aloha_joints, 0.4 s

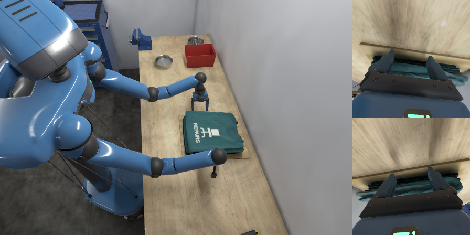R joints 4 41 74 21 -111 -81, 665 -183 933, 8 34 -94, -99 10 -5, 85. L joints 5 45 67 22 -111 -91, 674 187 934, 3 -35 -94, 100 -6 5, 85. Torso joints 627. Base. Camera 376 -617 1991, 10 58 -81, 99 -13 3
[0.082, 0.780, 1.174, 0.381, -1.932, -1.581, 0.90, 0.075, 0.717, 1.293, 0.373, -1.930, -1.405, 0.90, 0.627, 0.000, 0.000, 0.000]

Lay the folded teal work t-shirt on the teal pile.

[0.068, 0.779, 1.159, 0.378, -1.916, -1.582, 0.90, 0.061, 0.706, 1.295, 0.366, -1.913, -1.406, 0.90, 0.627, 0.000, 0.000, 0.000]
